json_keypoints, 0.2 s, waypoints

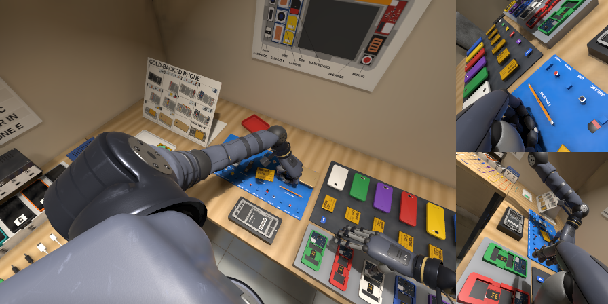R 460 -65 89, -4 26 -97, -13 96 26, 96, tips 15 -12 123, 21 106 124, 4 106 125, -13 107 122, -28 104 102. L 542 245 9, 0 9 -100, -26 96 9, 0, tips 18 -35 106, 19 -54 108, 6 -44 69, -10 -41 62, -22 -40 56. Base. Head 51 51. Camera 97 59 716, 39 49 -78, 78 -62 0
{"right": {"points": [464.2, -96.0, 205.4, 467.3, -120.8, 74.5, 452.5, -9.7, 104.5], "thumb": [15.0, -12.1, 123.1], "index": [21.1, 105.7, 124.2], "middle": [3.9, 106.3, 125.3], "ring": [-12.5, 106.7, 121.6], "little": [-28.2, 104.4, 102.2]}, "left": {"points": [541.8, 233.4, 128.4, 539.7, 254.3, 9.8, 545.0, 235.1, 8.0], "thumb": [17.5, -35.3, 106.2], "index": [18.7, -54.1, 108.2], "middle": [6.5, -43.5, 69.4], "ring": [-10.0, -40.8, 61.6], "little": [-21.7, -39.5, 56.1]}, "base": [0.0, 0.0, 0.000], "head": [0.898, 0.891]}

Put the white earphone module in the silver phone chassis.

{"right": {"points": [464.4, -95.9, 205.2, 467.5, -120.7, 74.3, 452.7, -9.7, 104.3], "thumb": [14.9, -12.0, 123.1]}, "left": {"points": [541.8, 233.0, 132.2, 539.7, 253.8, 13.6, 544.9, 234.6, 11.8], "thumb": [17.8, -38.1, 105.7], "index": [18.7, -51.8, 107.0], "middle": [6.4, -43.5, 69.3], "ring": [-10.1, -41.0, 62.3], "little": [-21.2, -39.4, 56.6]}, "head": [0.896, 0.891]}
